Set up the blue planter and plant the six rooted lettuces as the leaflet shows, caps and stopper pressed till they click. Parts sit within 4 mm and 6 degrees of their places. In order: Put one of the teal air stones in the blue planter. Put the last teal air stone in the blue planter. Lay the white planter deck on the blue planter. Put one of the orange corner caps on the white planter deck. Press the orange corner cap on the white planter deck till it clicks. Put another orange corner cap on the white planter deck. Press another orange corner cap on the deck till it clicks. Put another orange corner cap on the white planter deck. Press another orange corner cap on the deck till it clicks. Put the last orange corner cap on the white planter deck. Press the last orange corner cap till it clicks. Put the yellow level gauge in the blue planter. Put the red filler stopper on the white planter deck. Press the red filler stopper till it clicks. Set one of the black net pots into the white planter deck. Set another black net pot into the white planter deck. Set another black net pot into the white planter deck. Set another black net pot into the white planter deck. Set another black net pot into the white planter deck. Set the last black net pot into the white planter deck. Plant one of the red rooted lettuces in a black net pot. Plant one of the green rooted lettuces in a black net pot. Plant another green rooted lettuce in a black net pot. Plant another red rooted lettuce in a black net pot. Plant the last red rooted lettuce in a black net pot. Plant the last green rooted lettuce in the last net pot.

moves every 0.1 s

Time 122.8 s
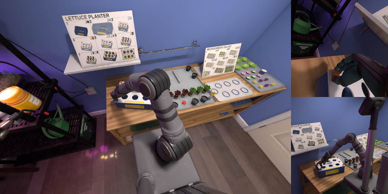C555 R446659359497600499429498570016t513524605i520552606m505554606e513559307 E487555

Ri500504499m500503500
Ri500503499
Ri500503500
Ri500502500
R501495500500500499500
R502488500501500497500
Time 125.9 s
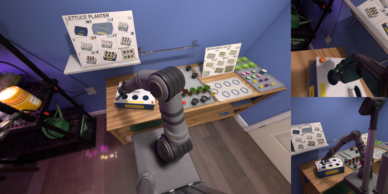C555 R464650362500600500442500582008t513529605i520550606m506550605e522551300 E487555

R564500515500520499500m500511500
R563500514500519500500
R563500514500519500500
R564501514500520500500
R564501514500520499500
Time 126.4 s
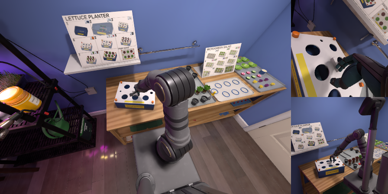C555 R493650369499600500471500596030t513518604i520560606m506560605e525548294 E487555

R563500514500519499500
R563500514500519499500
R564500513500519499500
R564500511500520499500
R564500510500520500500
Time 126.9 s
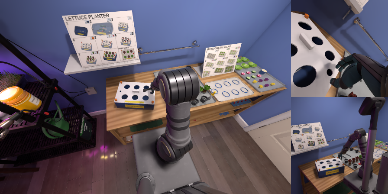C555 R523651375500600500502500600030t513518604i520560606m506560605e528547294 E487555

R564500510500520500500
R564500510500520500500e518503510
R564500509500519499500
R564499508500519499500
R564500506500519499500
